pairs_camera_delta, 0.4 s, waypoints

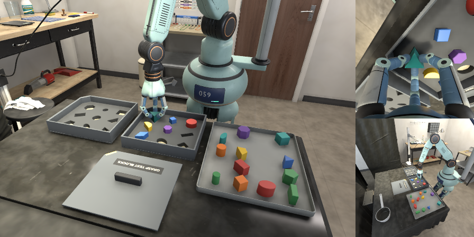R -93 -20 954, -1 85 52, 0 52 -85, 21, tips 0 -19 146, 16 9 146, -16 9 146. Base. Camera 1280, 3 -86 -51

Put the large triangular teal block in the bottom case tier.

position x=+0 y=+8 z=+4 rotation rx=+0.0 ry=+0.0 rz=+0.0 grip=-15 thumb thumb_x=+0 thumb_y=+8 thumb_z=-3 index index_x=-10 index_y=-6 index_z=-5 middle middle_x=+10 middle_y=-6 middle_z=-5 | base forward=+0 left=+0 turn_left=+0.0
